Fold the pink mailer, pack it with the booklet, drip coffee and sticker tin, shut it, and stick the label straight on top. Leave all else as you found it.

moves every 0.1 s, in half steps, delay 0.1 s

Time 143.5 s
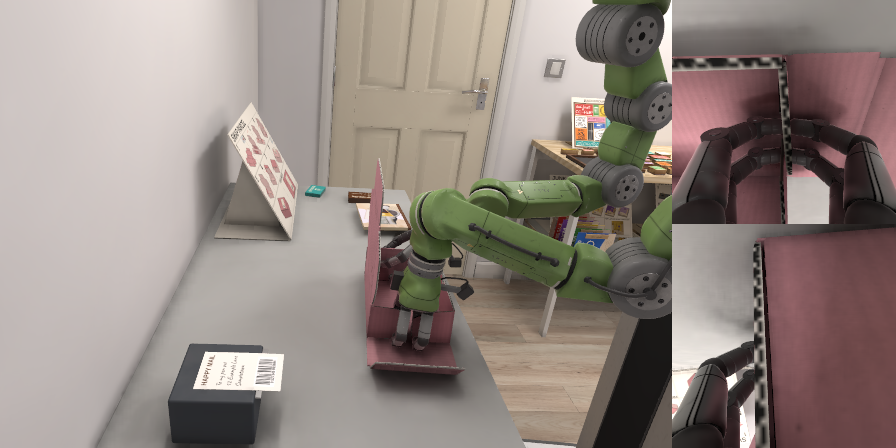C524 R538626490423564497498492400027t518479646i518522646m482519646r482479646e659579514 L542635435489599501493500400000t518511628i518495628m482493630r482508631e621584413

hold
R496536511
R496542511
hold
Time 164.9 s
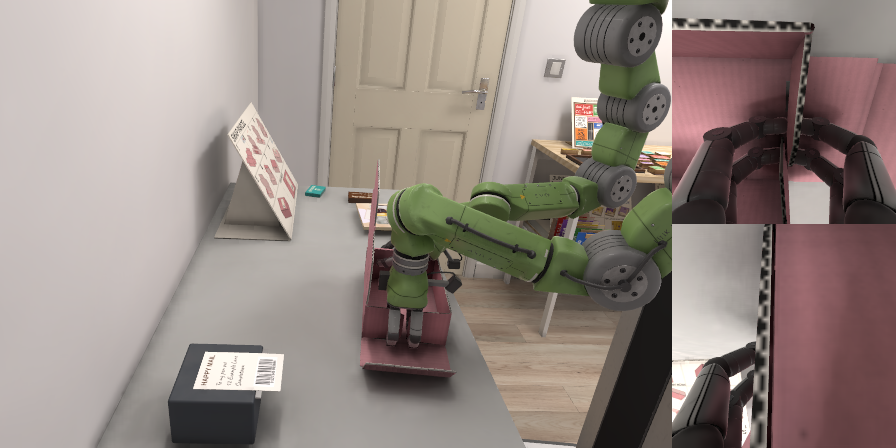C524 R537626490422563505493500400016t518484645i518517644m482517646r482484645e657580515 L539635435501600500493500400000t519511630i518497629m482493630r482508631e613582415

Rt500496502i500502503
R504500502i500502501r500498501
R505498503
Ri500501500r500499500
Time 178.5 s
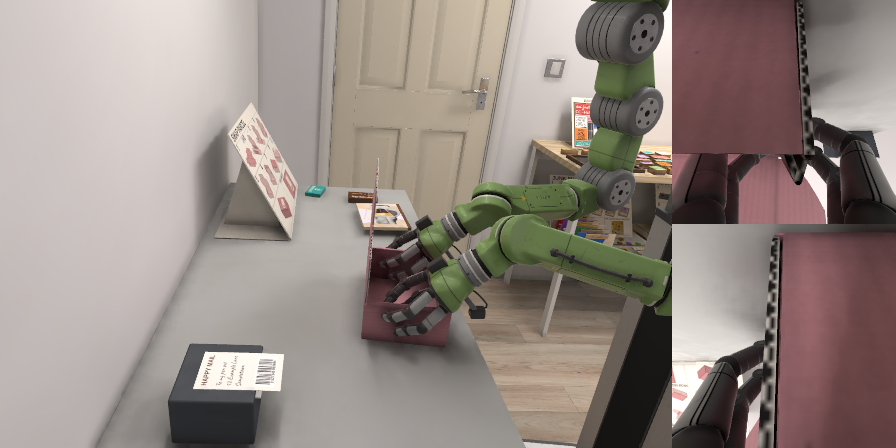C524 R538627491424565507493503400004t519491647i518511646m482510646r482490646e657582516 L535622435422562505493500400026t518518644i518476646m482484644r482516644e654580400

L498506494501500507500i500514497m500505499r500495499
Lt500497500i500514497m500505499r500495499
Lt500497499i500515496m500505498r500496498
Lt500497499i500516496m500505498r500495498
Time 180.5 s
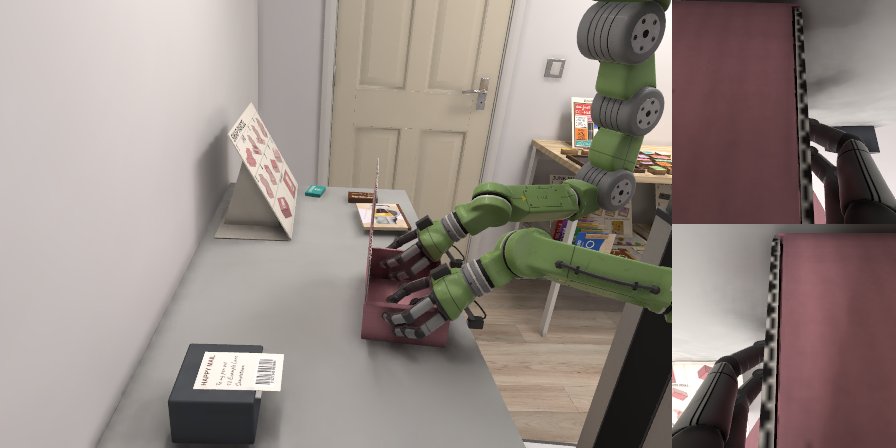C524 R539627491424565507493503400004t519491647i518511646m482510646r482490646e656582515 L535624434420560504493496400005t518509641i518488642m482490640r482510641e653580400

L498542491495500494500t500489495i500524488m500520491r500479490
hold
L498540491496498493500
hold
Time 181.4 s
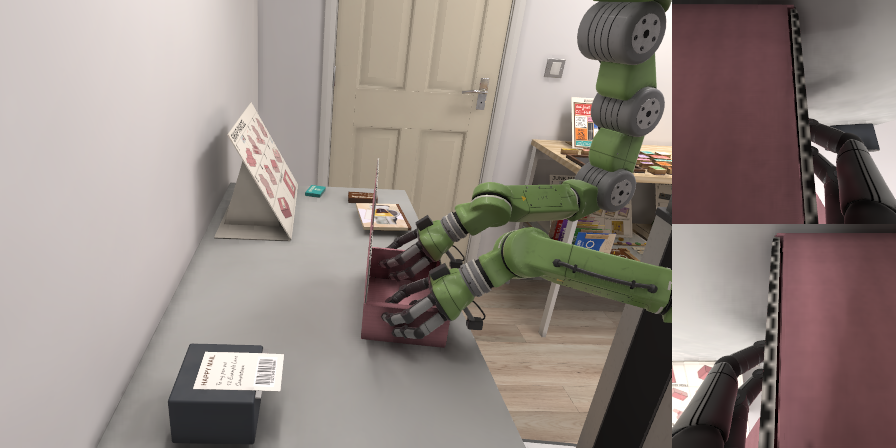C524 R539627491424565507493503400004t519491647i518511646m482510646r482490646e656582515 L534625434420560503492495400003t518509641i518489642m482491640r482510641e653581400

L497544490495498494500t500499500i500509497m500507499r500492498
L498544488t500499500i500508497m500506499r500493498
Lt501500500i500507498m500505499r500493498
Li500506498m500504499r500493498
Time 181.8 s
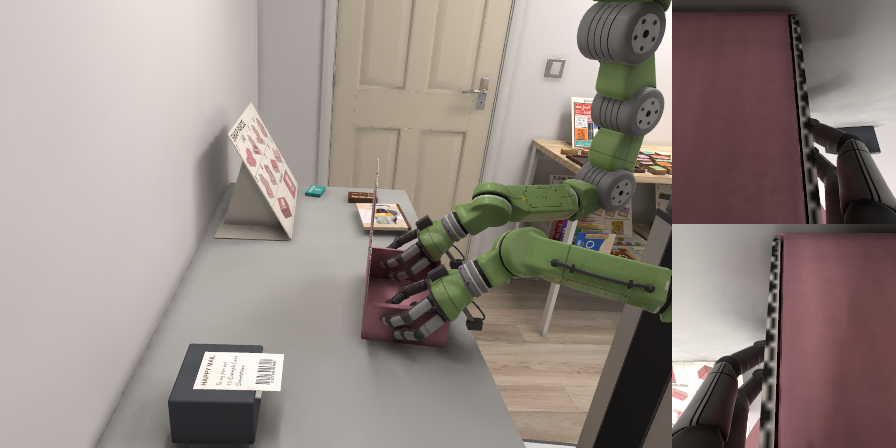C524 R539627491424565507493503400004t519491647i518511646m482510646r482490646e656582515 L535626434422562502492494401005t518510642i518489642m482490641r482511642e652581400

Lr500494498
Li500506498m500503499
Lt499500500i500505498r500494498
hold
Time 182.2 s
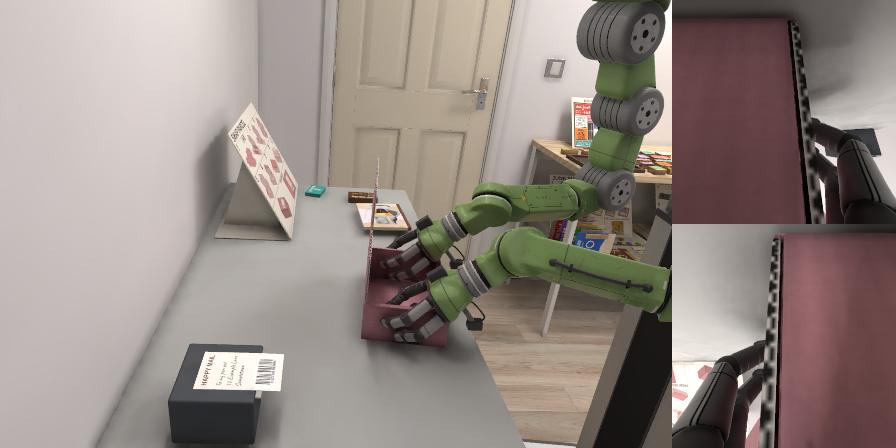C524 R539627491424565507493503400004t519491647i518511646m482510646r482490646e656582515 L535627434423564502492493401006t519511642i518489642m482490642r482512642e652581400

Lr500495498
L495534488
L497536487502500506500
L497538487i500505499
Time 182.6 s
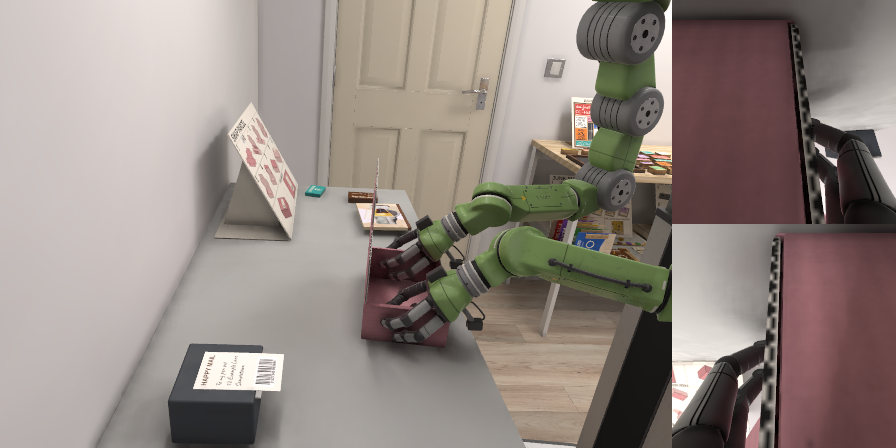C524 R539627491424565507493503400004t519491647i518511646m482510646r482490646e656582515 L535627434423564502492494401007t518511642i518488642m482490642r482512642e652581401

L497540487502498506500
Lr500495499
hold
hold
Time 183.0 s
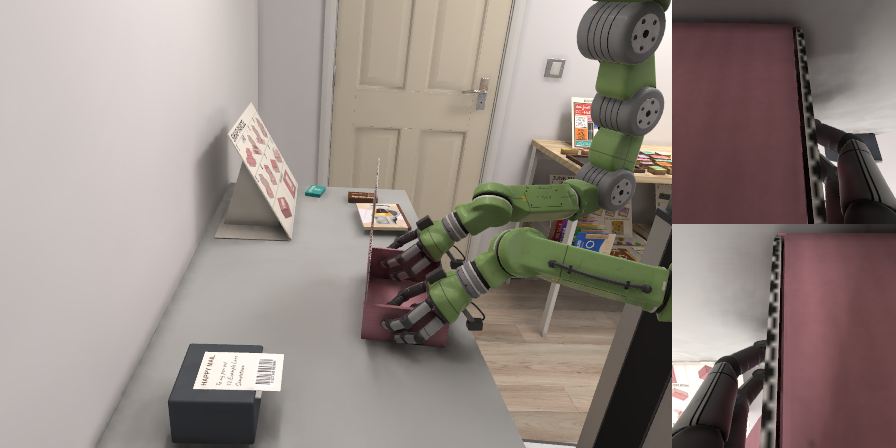C524 R539627491424565507493503400004t519491647i518511646m482510646r482490646e656582516 L535627435424565503492496400006t518512642i518489643m482490642r482512642e651581401

hold
L495526488503500513500i500503499m500502500r500496499
L498516491509498516500t501500500i500501500m500501500r500499500
L498504491507498515500t500501500i500499500m500499500r500501500
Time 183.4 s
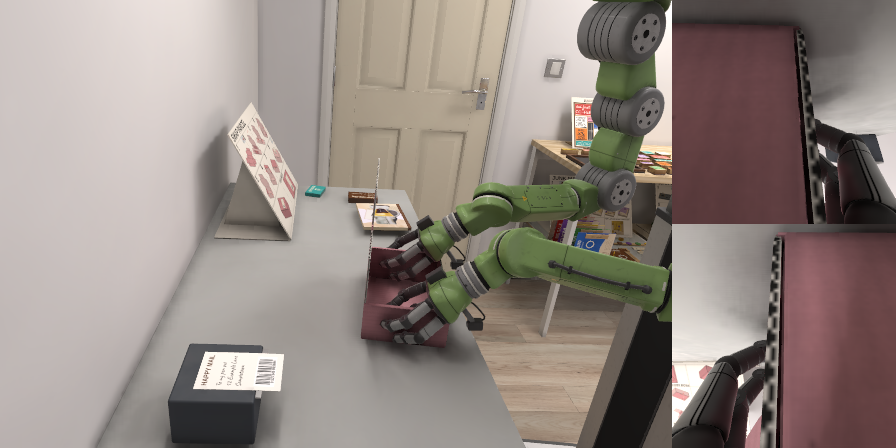C524 R539627491424565508492503400004t519491647i518511646m482510646r482490646e657582516 L535627435424565505492498400007t518512643i518489643m482490642r482512643e652581401

L498492494i500498500
L496478495t499501500i500497500m500498500r500502500
L496466495501500507500t500502500i500497500m500498500r500503500
L497456497499500490500t500507501i500493501m500493501r500507501
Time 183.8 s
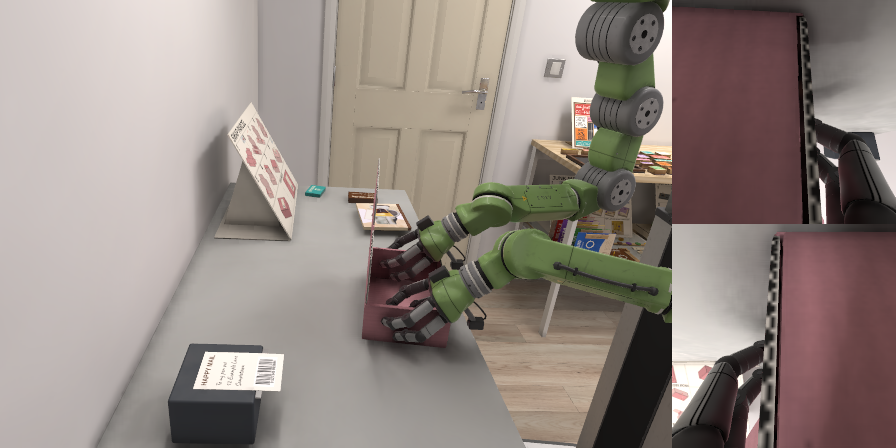C524 R539627490424565507493503400004t519491647i518511646m482510646r482490646e657582516 L535624434421562506493500400011t518514643i518487643m482487643r482514643e654580400

L500452500496500474500t500511502i500488502m500486502r500511502
L504444502496500464500t500511503i500488503m500486503r500511503
L508438501497500460500t500508502i500491502r500509502
L506438495498500454500t501505502i500495502m500496502
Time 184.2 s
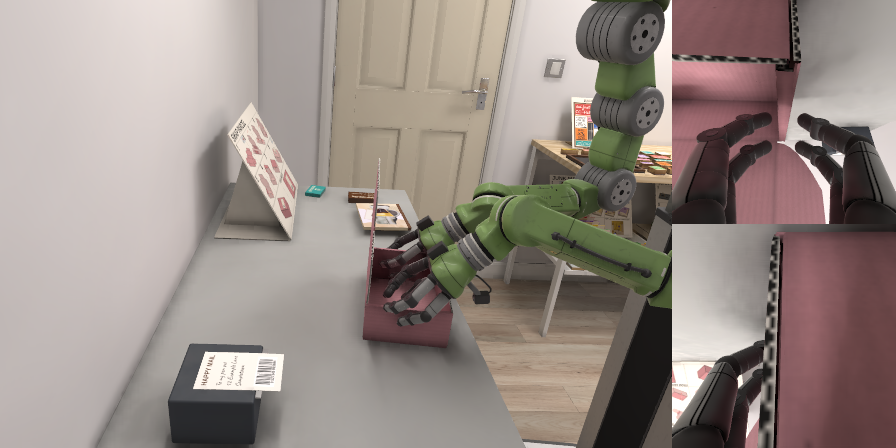C524 R539627490424565507493503400004t519491647i518511646m482510646r482490646e657582516 L536614434432573504493499400031t518524645i518477645m482476645r482523645e649580403

L501448489497500453500i500497501m500498501
L499468493498500467500
hold
Lr500501501
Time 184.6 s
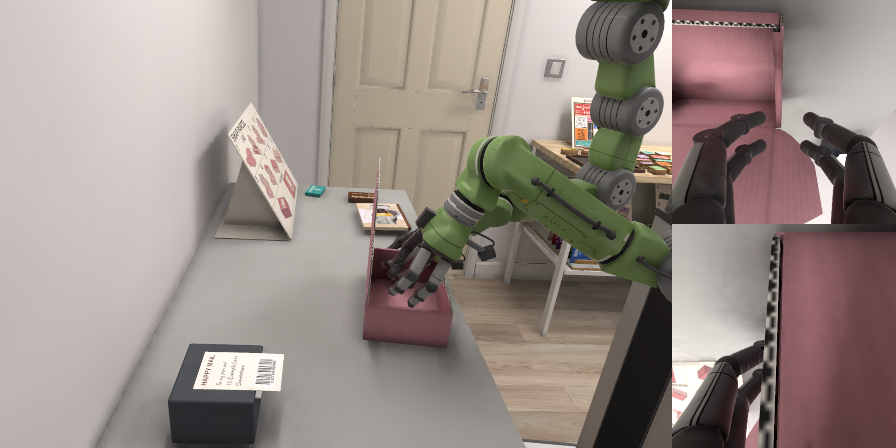C524 R539627490424565507493503400004t519491647i518511646m482510646r482490646e657582516 L538604432456590503493499400041t519529647i518472647m482471646r482528646e633577409

hold
hold
hold
L497502503
hold
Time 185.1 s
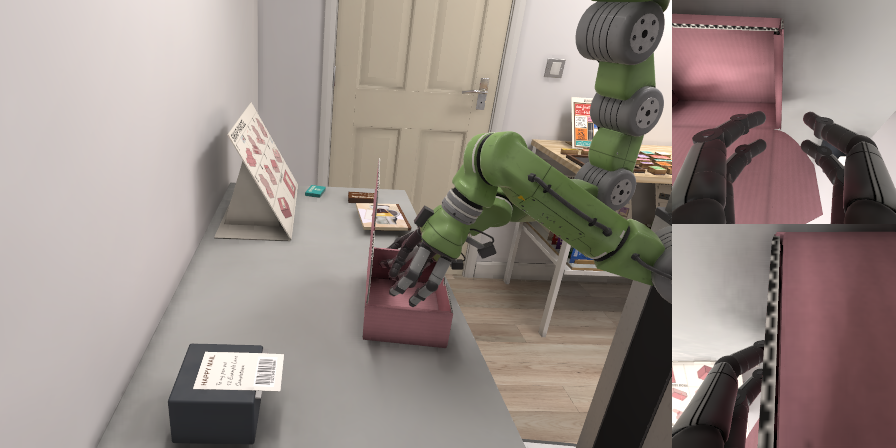C524 R539627490424565507493503400004t519491647i518511646m482510646r482490646e657582516 L538604432456590502493499400041t519529647i518472647m482471646r482529647e633576409

hold
L498502501
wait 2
R504522507497504515500t500507497i500491496m500491496r500510496
R510522505491506521500t500499500i500499500m500499500r500501500
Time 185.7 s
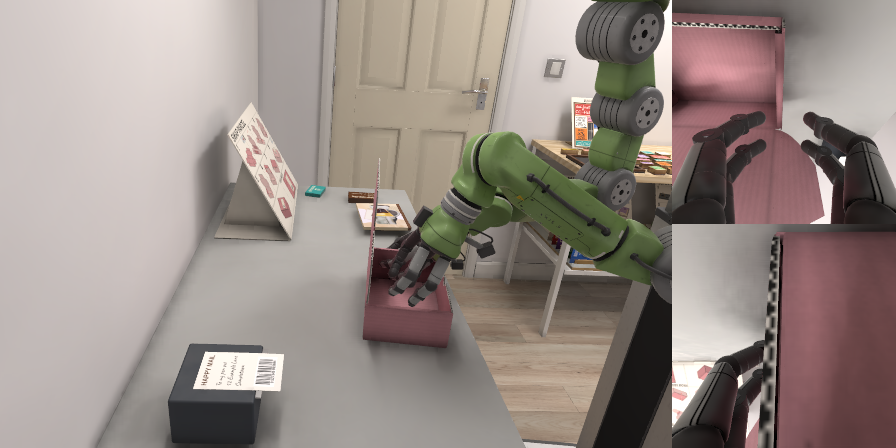C524 R539627490424565507493503400004t519491647i518511646m482510646r482490646e657582516 L537604432456590503493499400041t519529647i518472647m482471646r482529647e633576409

R508524506494506518500i500501500m500501500r500499500
R508528509t500500499i500502500m500501500r500498500
R506528510t500500499i500503500m500501499r500497500
R506526510t500499499i500504500m500501499r500497500
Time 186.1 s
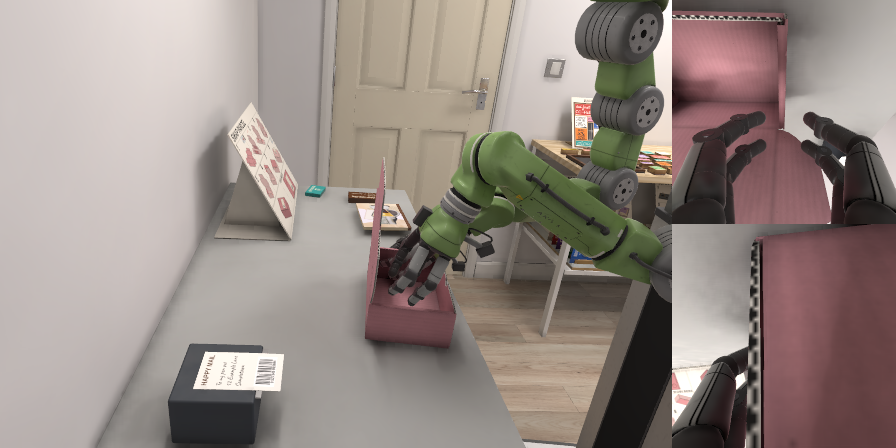C524 R540626490422563504490493401009t518487647i518512646m482513647r482489647e659581517 L537604433456590502493499400041t519529647i518472647m482471646r482529647e632576409

R505514509t500492499i500509500m500508499r500492500
R502500509t500485499i500514500m500514500r500487500
R499484508t500483500i500517501m500515501r500485500
R501470507505506512500t500491500m500509501
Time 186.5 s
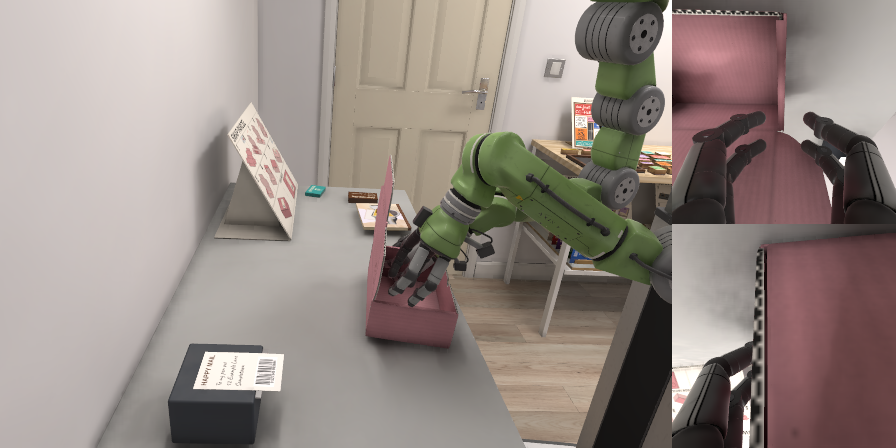C524 R540626490422562505492498400030t518476646i518523646m482523646r482479647e660581517 L537604432456590502493499400041t519529647i518472647m482471646r482529647e633577409

R501458504500504494500i500505500
R505450503499502474500t500501500i500499500m500501500r500498500
R510440499500500466500i500498500
R512434498499500462500
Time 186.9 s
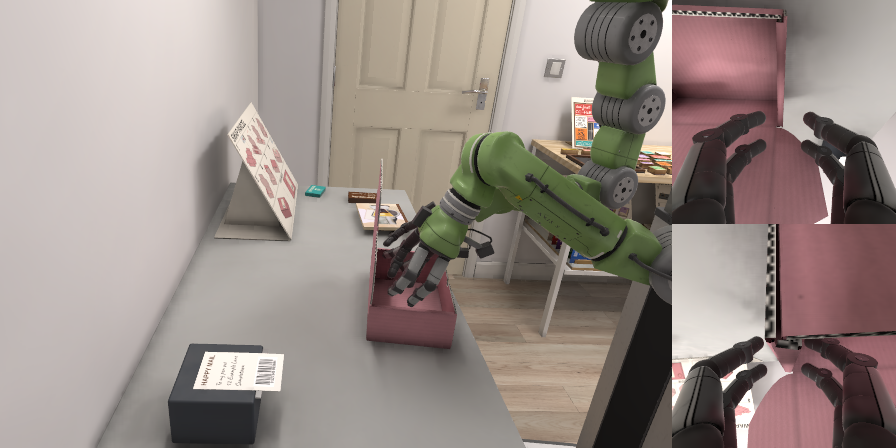C524 R541617491429570507489499401043t518471647i518530647m482529647r482471647e656580515 L537604432456590502493499400041t519529647i518472647m482471646r482529647e633577409

R510438505496500456500
R506446510495500454500
R504468507495498470500
R501486502
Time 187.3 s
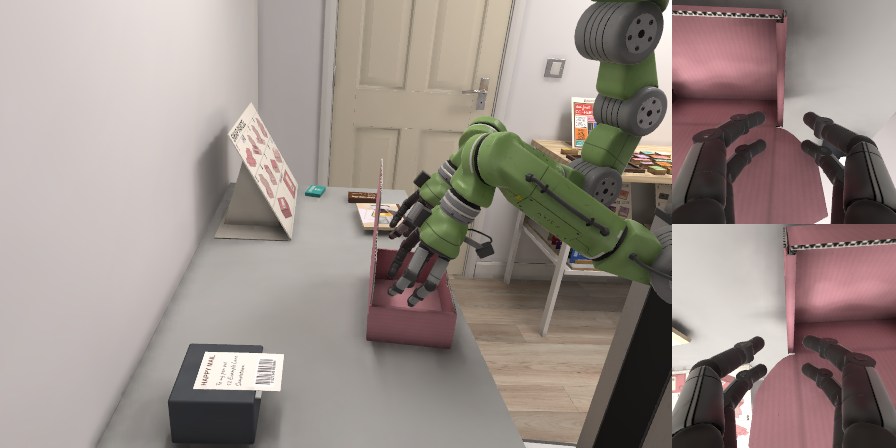C524 R543605492452587505489499401042t518471647i518529647m482529647r482471647e642579509 L537604432457590502493499400041t519529647i518472647m482471646r482529647e633577409

R503496500500500497500
hold
hold
hold
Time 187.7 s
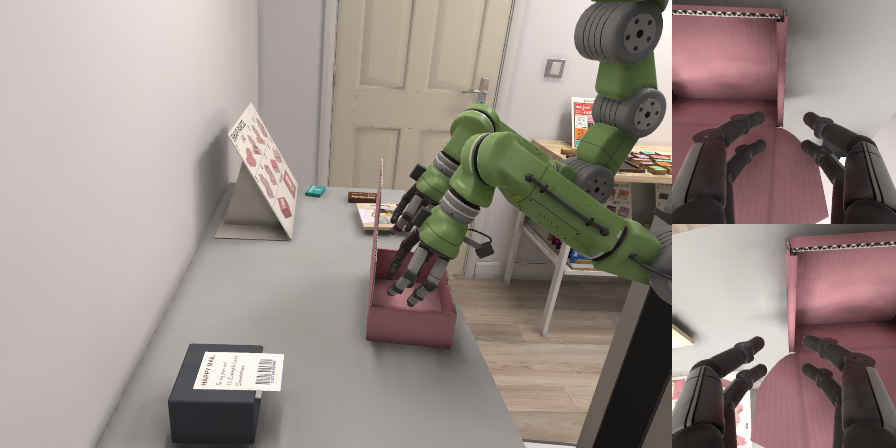C524 R544604493454589504490499401042t518471647i518529647m482529647r482471647e641579509 L537604432456590502493499400041t519529647i518472647m482471646r482529647e633577409

hold
R502500499
hold
R502498499
R502498499
hold
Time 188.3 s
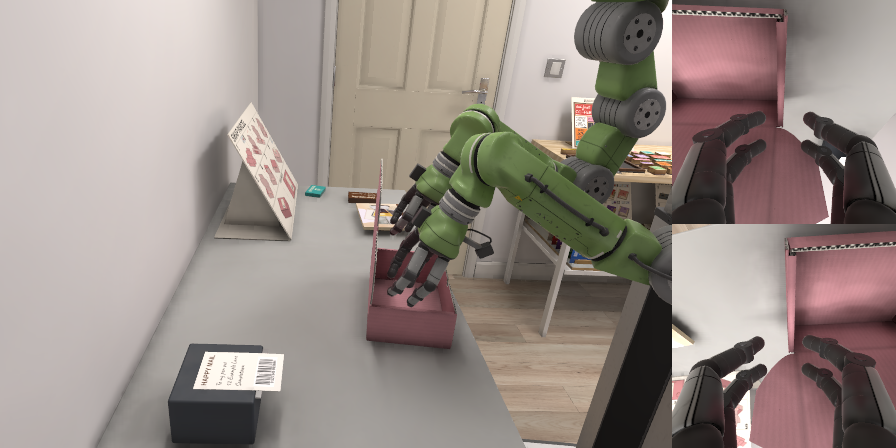C524 R544604492454589504490499401042t518471647i518529647m482529647r482471647e641579509 L537604432457590502493499400041t519529647i518472647m482471646r482529647e633577409

hold
L519500479500500487500
L538502455499500472500
L555506432499498459500
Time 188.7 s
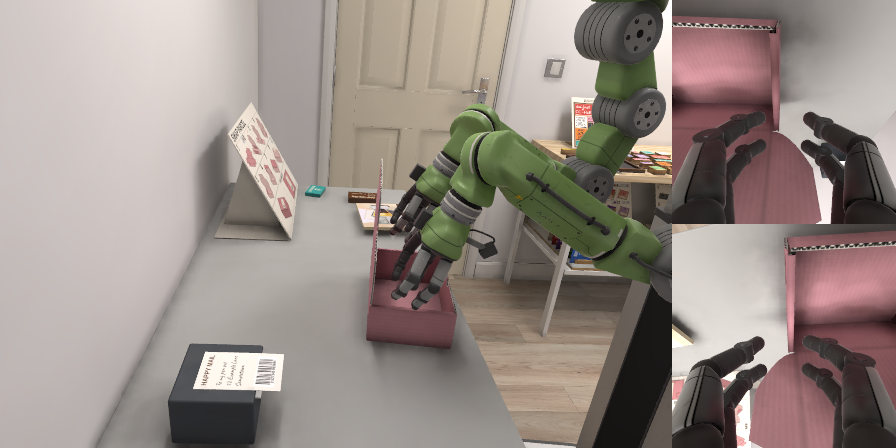C524 R544604492454589504490499401042t518471647i518529647m482529647r482471647e641579509 L541605428466594502493500400041t519529647i518471647m482471646r482529647e632575409

L563506417498496449500
L558504427499496453500
L544502447499498464500
L525502471499500480500
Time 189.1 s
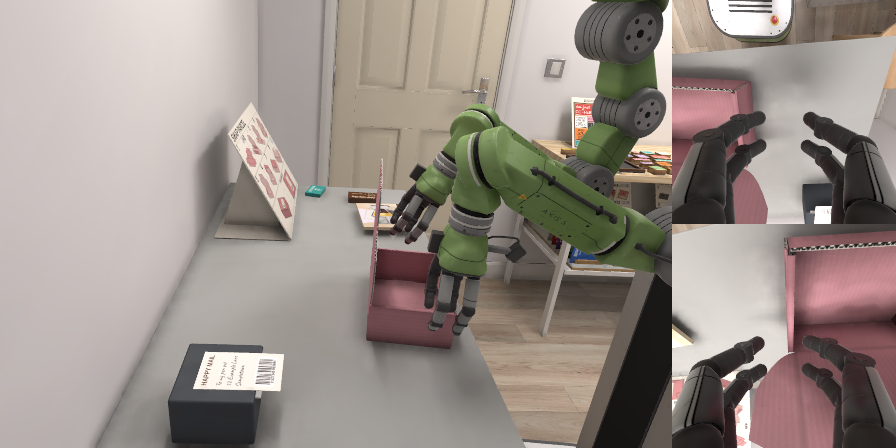C524 R544604492454589504490499401042t518471647i518529647m482529647r482471647e641579509 L553606412496600501495501400041t519529647i518471647m482471646r482529647e629568409

hold
hold
L503498500499500498500
hold
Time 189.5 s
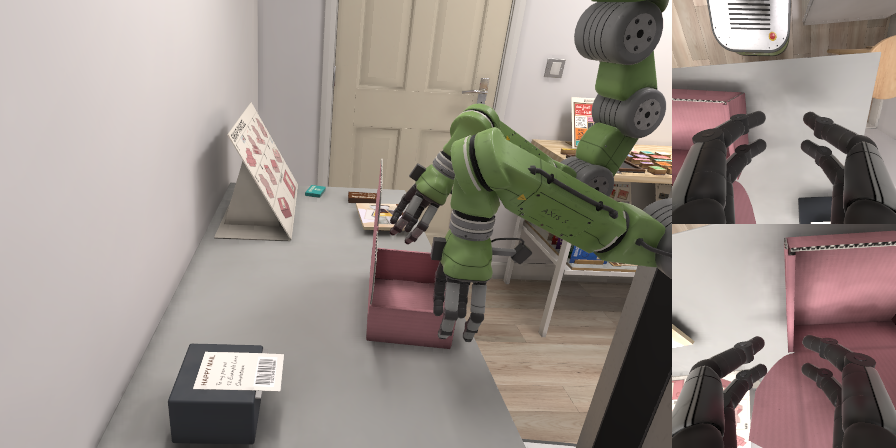C524 R544604492454589504490499401042t518471647i518529647m482529647r482471647e641579509 L554606411500600501495501400041t519529647i518471647m482471646r482529647e628566409

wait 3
L503498500
L504498499
hold
hold
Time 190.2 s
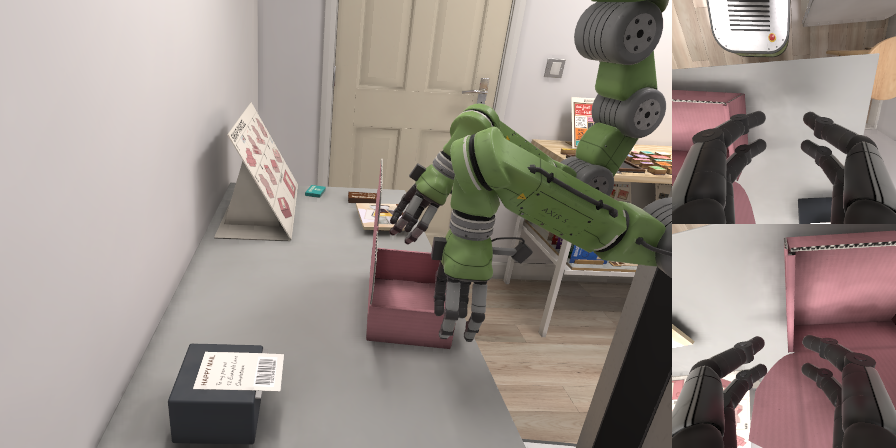C524 R544604492454589504490499401042t518471647i518529647m482529647r482471647e641579509 L555606411500600501495501400041t519529647i518471647m482471646r482529647e628566409

hold
R503496500 L501494502e500492500
R503484500e500484500 L501482502e500478500
R503468500e497468500 L503468500e500464500
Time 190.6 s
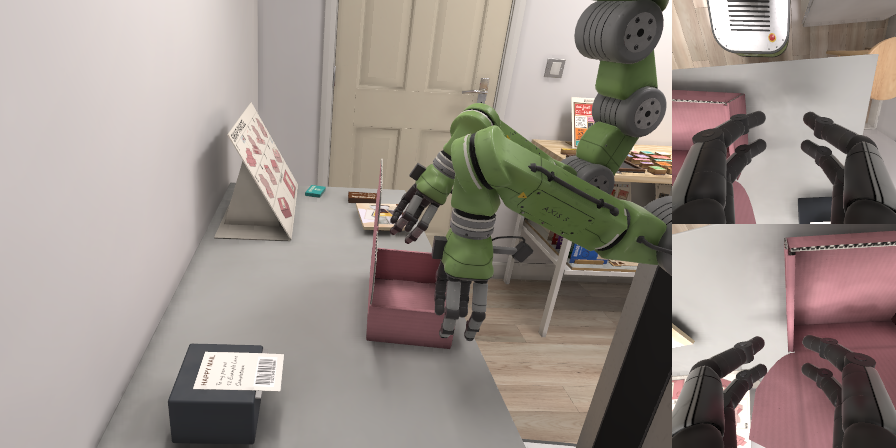C524 R544603492454589504490499401042t518471647i518529647m482529647r482471647e641577509 L554604411500600501495501400041t519529647i518471647m482471646r482529647e628564409

R500454500e497456500 L504456499e500456500
R501444502e496452498 L503446500e500450500
R503442500e496452498 L502442499e497448500
R503448500e497452500 L502448499e498450501
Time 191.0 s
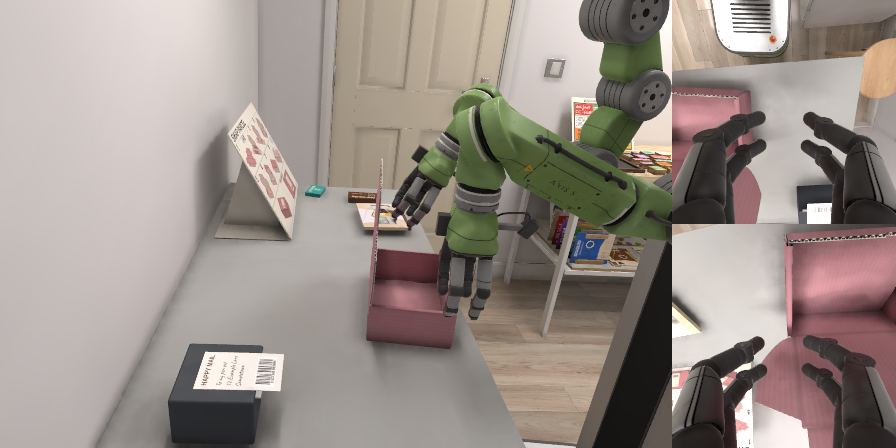C524 R544592492454589504490499401042t518471647i518529647m482529647r482471647e640567508 L554593411500600501495501400041t519529647i518471647m482471646r482529647e628554409

R503454500e499454498 L503454500e500452500
R503456500e500456500 L501456502e500456500
R502466499e503458500 L501464502e500462500
R502482499e504470502 L503480500e503476500
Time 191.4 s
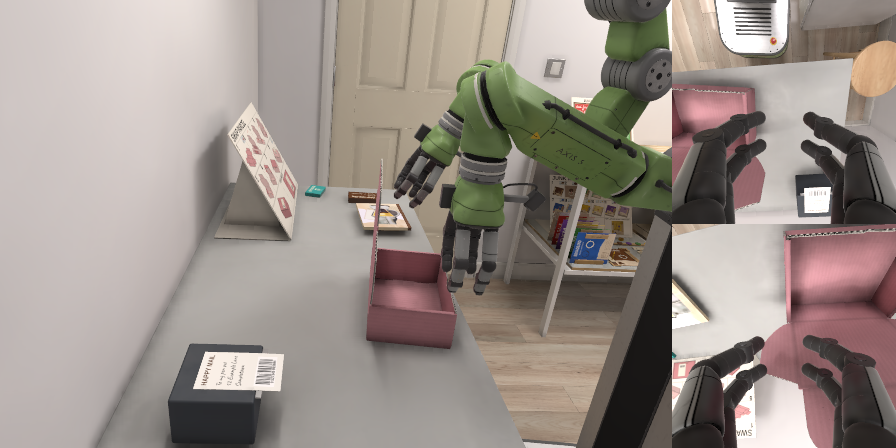C524 R544583492454589504490499401042t518471647i518529647m482529647r482471647e640557508 L554584411500600501495501400041t519529647i518471647m482471646r482529647e628544409

hold
hold
hold
hold
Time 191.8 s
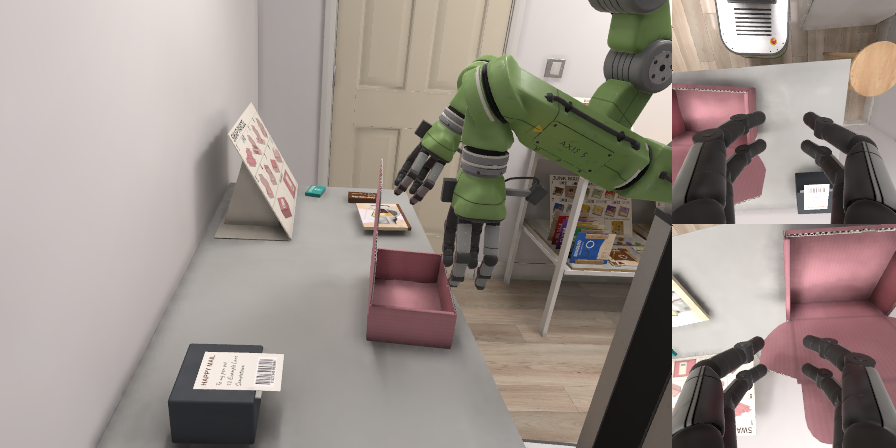C524 R544582492454589504490499401042t518471647i518529647m482529647r482471647e641556509 L555584411500600501495501400041t519529647i518471647m482471646r482529647e628543409

hold
B496496503
B485488512
B474479522
B467474527
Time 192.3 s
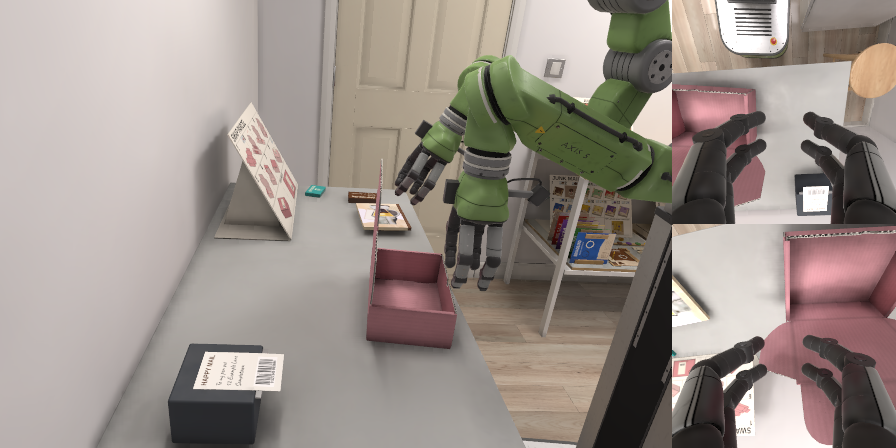C524 R545583491455589503492500400042t518471647i518529647m482529647r482471647e645556513 L558585410501600501497501400041t519529647i518471647m482471646r482529647e637543413

R515494511 B468475525
B477482518
B490492508
hold
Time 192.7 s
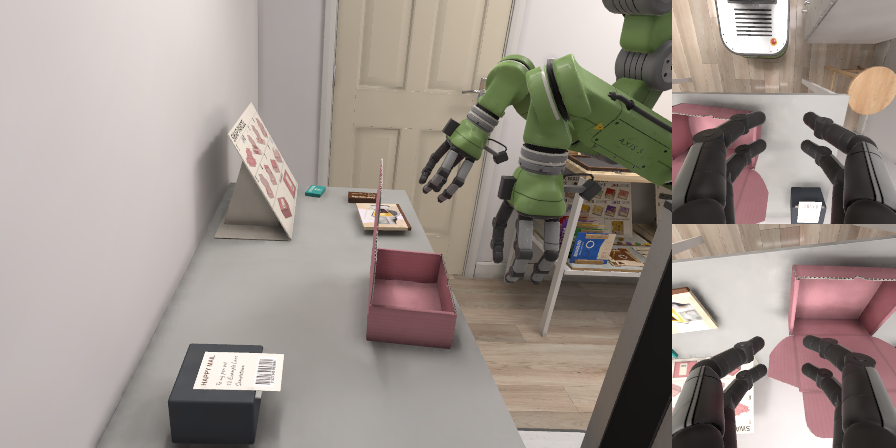C524 R560581496453588499499499400042t518471647i518529647m482529647r482471647e652556519 L578582416499600500503500400041t519529647i518471647m482471646r482529647e649543419

hold
hold
hold
hold
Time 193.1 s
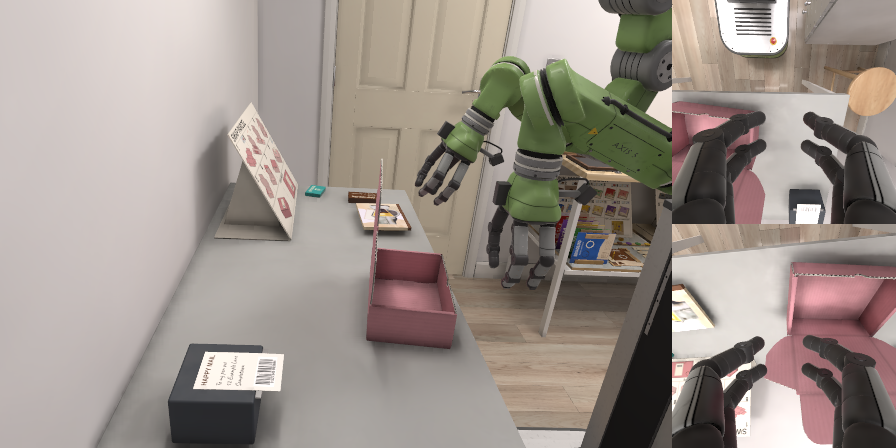C524 R555583493455589500499500400042t518471647i518529647m482529647r482471647e652556519 L573585413501600501503501400041t519529647i518471647m482471646r482529647e648543419

hold
hold
hold
hold
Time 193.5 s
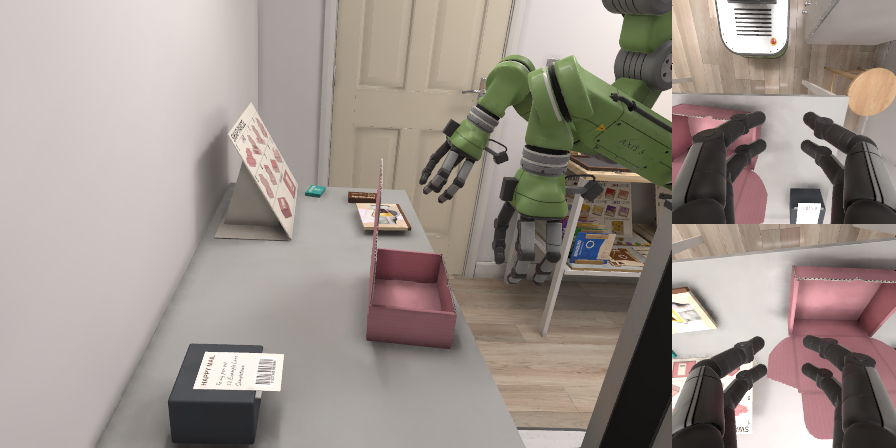C524 R558582495454589500499499400042t518471647i518529647m482529647r482471647e652556519 L576583415500600500503500400041t519529647i518471647m482471646r482529647e649543419

R492512515506500495500t500501500i500498500m500498500r500502500
R490524540515500490500i500499500m500499500r500501500
R485536568524502485500
R479546586530502480500
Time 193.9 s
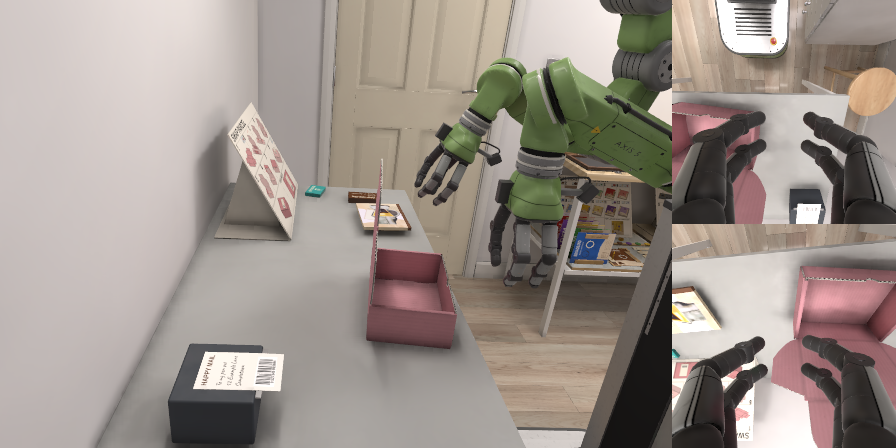C524 R555586500459591507499507400040t518472647i518528647m482528647r482472647e649556518 L574584414500600501503501400041t519529647i518471647m482471646r482529647e649543419

R477552593533502477500
R476554595533502477500
R474554593534502479500
R473552591534502479500
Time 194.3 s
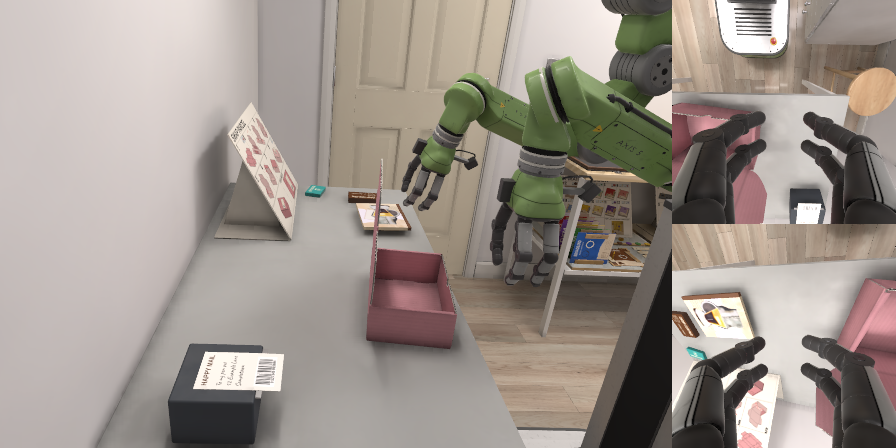C524 R550598521475593528501529404040t518472647i518528647m482528647r482472647e639555516 L575584414500600501503501400041t519529647i518471647m482471646r482529647e649543419

R474552593534502479500
R477552590533502480500
R483542572527502482500
R487528553521502487500
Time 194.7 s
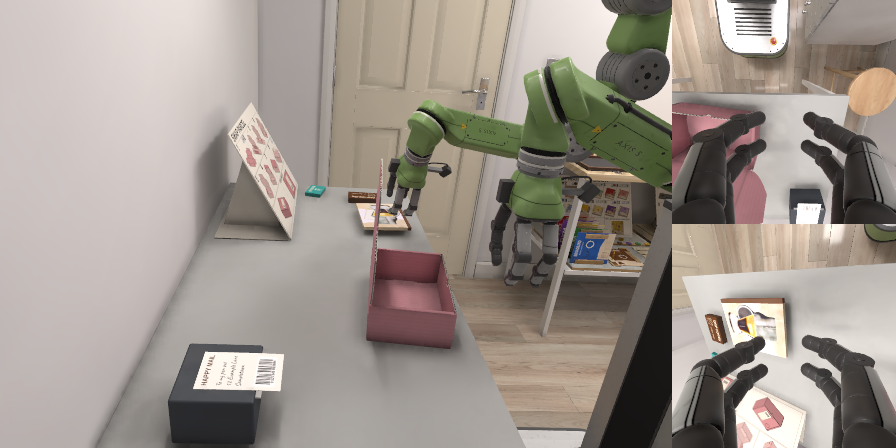C524 R545609541491586550506550414040t518472647i518528647m482528647r482472647e627555516 L575584414500600501503501400041t519529647i518471647m482471646r482529647e649543419

R493514529
hold
hold
hold
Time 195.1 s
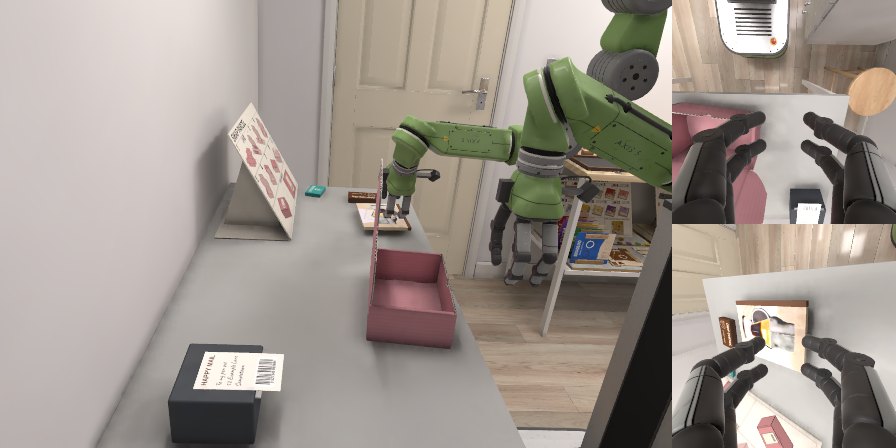C524 R544612547495583555508556417040t518472647i518528647m482528647r482472647e624555517 L575584414500600501503501400041t519529647i518471647m482471646r482529647e649543419

hold
R501536504508498501500
R499570508514498501500
R499572511511500501500
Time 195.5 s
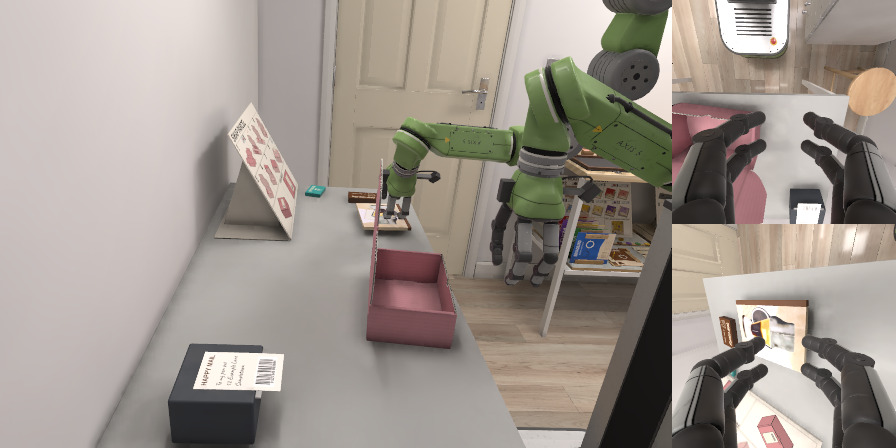C524 R544617548495581559508559420040t518472647i518528647m482528647r482472647e623556516 L575584414500600501503501400041t519529647i518471647m482471646r482529647e649543419

R499556511504500502500
R500534518
R501514526
R501502528
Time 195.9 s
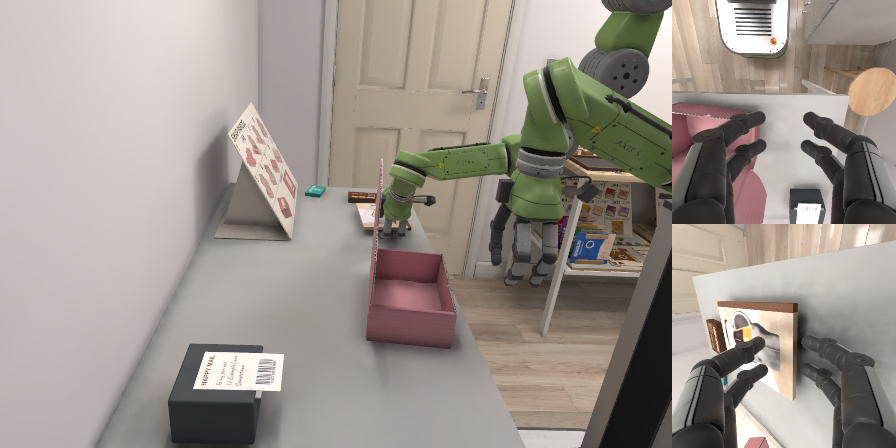C524 R543627551495579562508562422040t518472647i518528647m482528647r482472647e621556517 L575584414500600501503501400041t519529647i518471647m482471646r482529647e649543419

R499498527t500502500i500498500m500498500r500502500
R499492517t500504499i500494499m500494499r500506499
R500486506t500509498i500487497m500487497r500513497
R502478499t500517495i500476492m500476492r500524492
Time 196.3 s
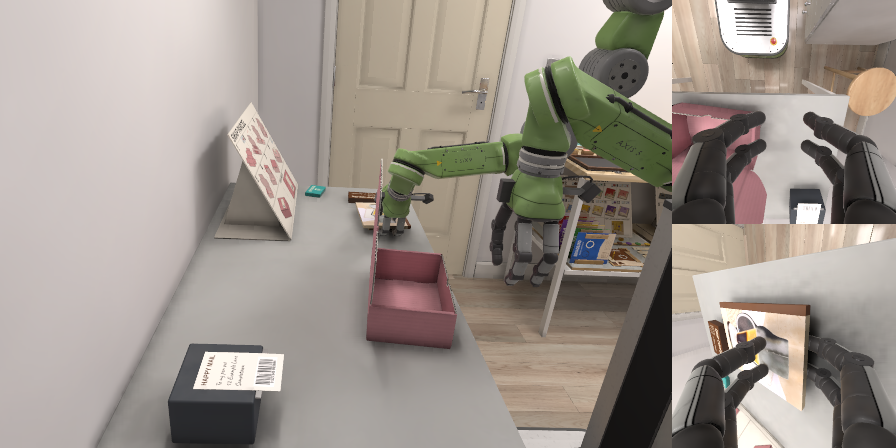C524 R543627556494579561508562422034t518475646i518525646m482525646r482475646e621556518 L575584414500600501503501400041t519529647i518471647m482471646r482529647e649543419

R503470497t500499501i500500501m500500501r500500501
R503466500t500496502i500504502m500504502r500496502
R501466504t500499501i500500501m500499501r500503500
R499464508t500513496i500483494m500482494r500518494
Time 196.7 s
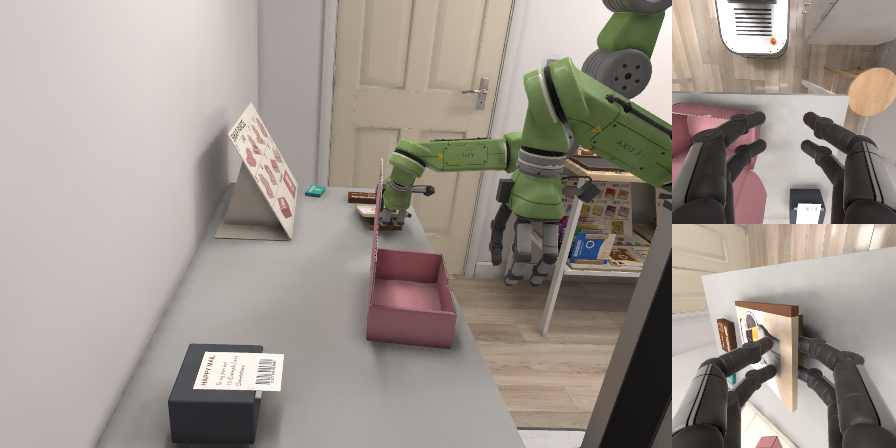C524 R543621556494579561508562422024t518479646i518519646m482519646r482481646e623556518 L575584414500600501503501400041t519529647i518471647m482471646r482529647e649543419

R499464511t500516494i500478491m500478491r500522491
R500460518499500498500t500518492i500474487m500474486r500525487
R499456527496500498500t500518491i500473484m500472483r500530482
R499454533494500500500i500474485m500474484
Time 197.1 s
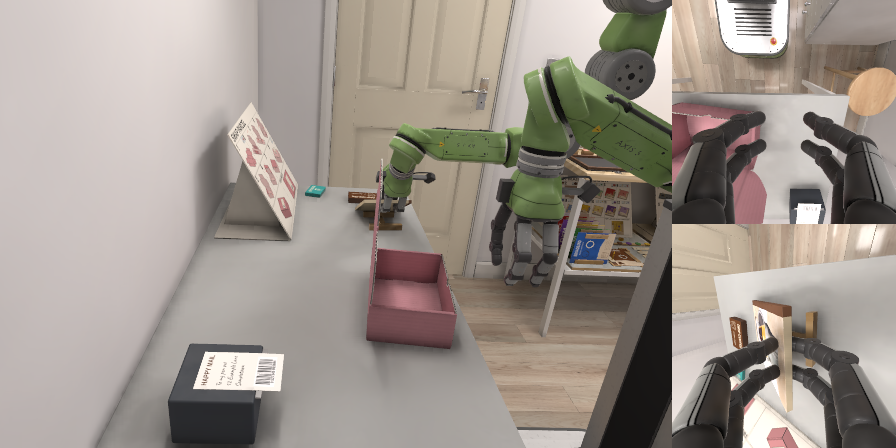C524 R543612559494579561508561421005t518488643i518509643m482509643r482488644e623555519 L575584414500600501503501400041t519529647i518471647m482471646r482529647e649543419

R497456537492500499500m500475485
R497460539490500498500i500476487m500476487
R495466541492500499500i500477487r500530482
R498480525t500518490i500478488m500477488
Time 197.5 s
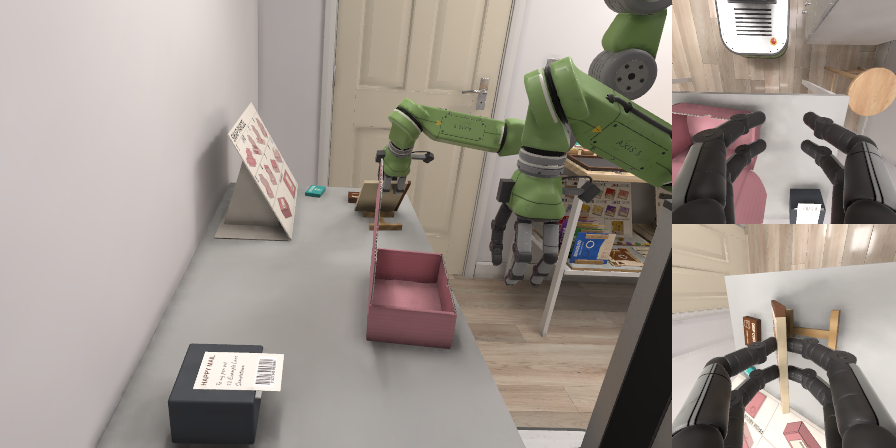C524 R542604567494583555509556417003t518487644i518506642m482507642r482488644e622553522 L575584414500600501503501400041t519529647i518471647m482471646r482529647e649543419

hold
R503496500
hold
R503496497
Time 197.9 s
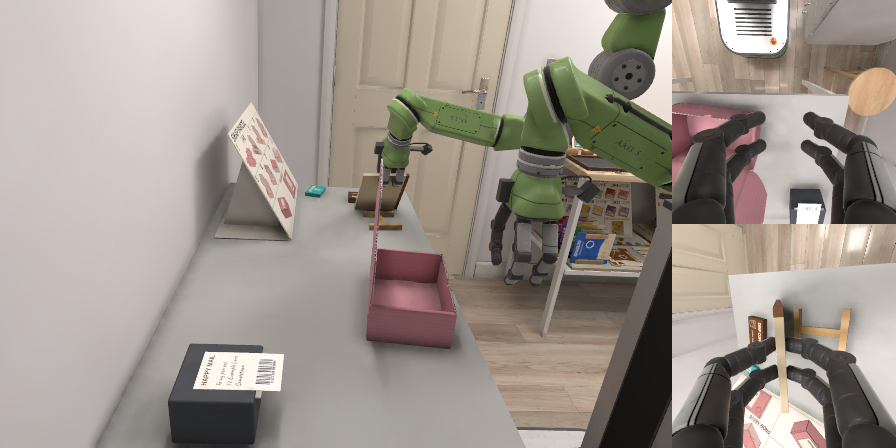C524 R542602569494584554509555417003t518487644i518506642m482507642r482488644e622553523 L575584414500600501503501400041t519529647i518471647m482471646r482529647e649543419

R502488499
R502478499t500519490i500479489m500478489r500531481
R503464500
R502448499
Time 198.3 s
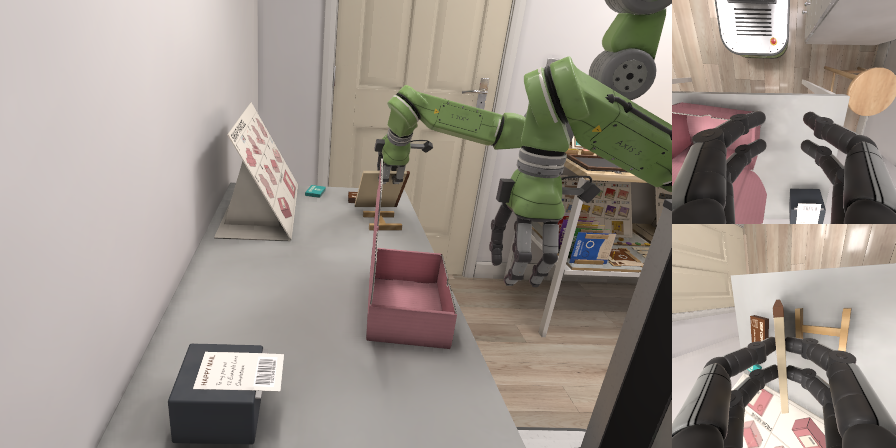C524 R542599569494584554509555417003t518487644i518506642m482507642r482488644e622552523 L575584414500600501503501400041t519529647i518471647m482471646r482529647e649543419

R502424499499502498500
R502408493496502498500
R507420471494504500500
R514442443492506499500
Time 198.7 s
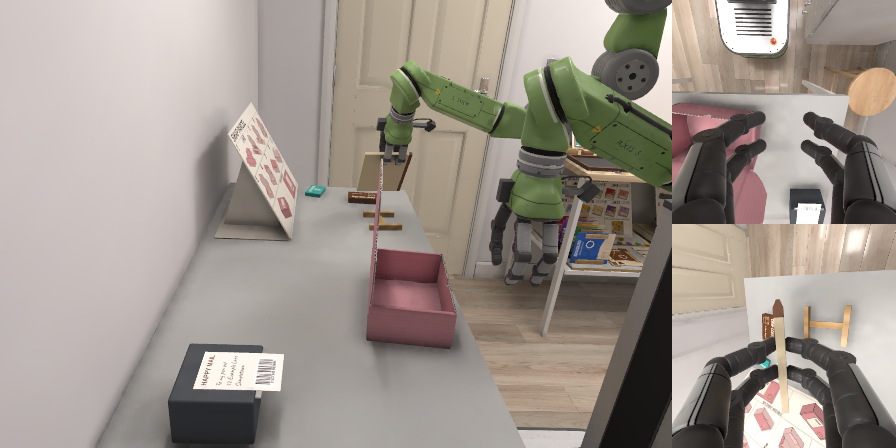C524 R542583568495585553508553416003t518487644i518506642m482507642r482489644e619548523 L575584414500600501503501400041t519529647i518471647m482471646r482529647e649543419

R519464418490506498500
R521478401490504498500
R523488394490504498500t500519489i500480490m500479489r500531480
R523488394490506498500
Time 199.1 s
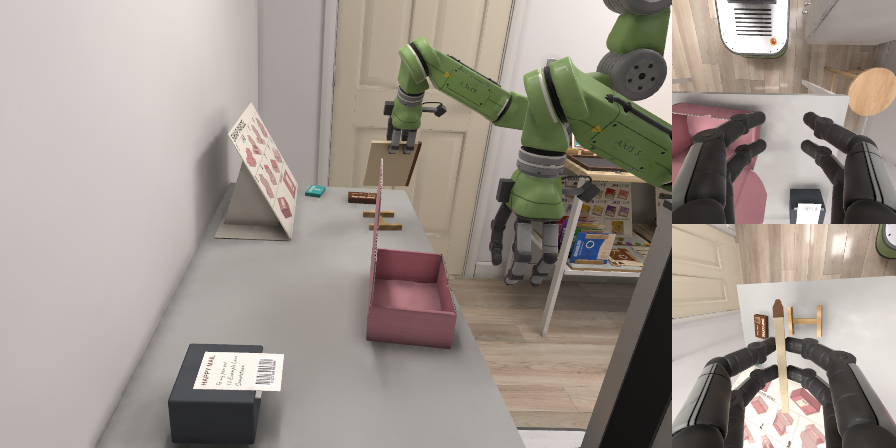C524 R545576549496588547505547412003t518487644i518506642m482507642r482489644e621545518 L575584414500600501503501400041t519529647i518471647m482471646r482529647e649543419

R523488394490506498500
R520490394489506499500
R514494393487506498500
R507496394487504498500
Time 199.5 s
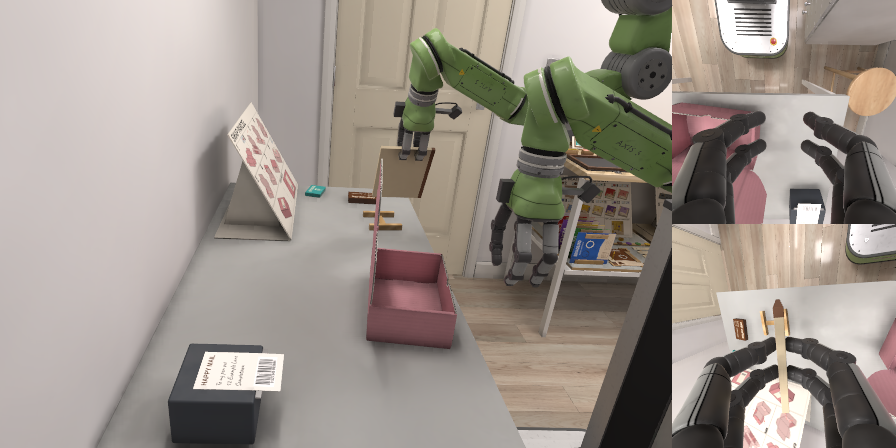C524 R549574526498591541501541409003t518487644i518507642m482508642r482489644e622540513 L575584414500600501503501400041t519529647i518471647m482471646r482529647e649543419

R503498392489504499500
R499498391489506499500
R499500391489506499500
R499500391489504499500t501520489m500479490r500532479
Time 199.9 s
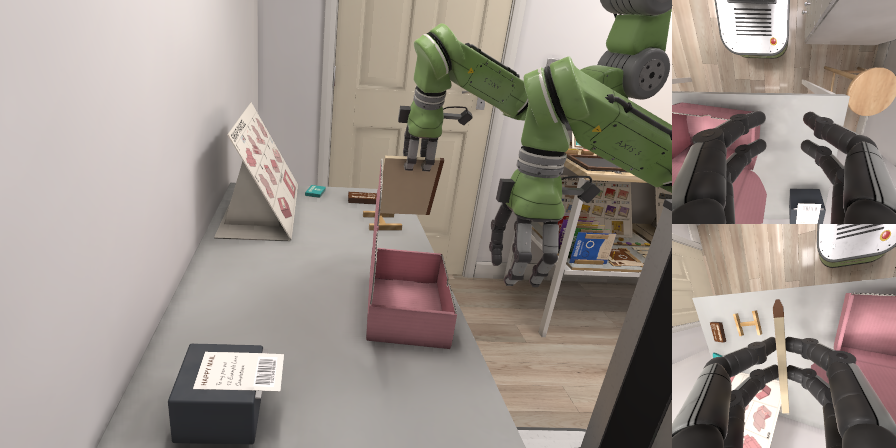C524 R549573503501594534498534406003t518487644i518507642m482508642r482489644e618535506 L575584414500600501503501400041t519529647i518471647m482471646r482529647e649543419

R500498392490504501500
R500498392488504502500
R500500392487504500500
R501498397487504500500
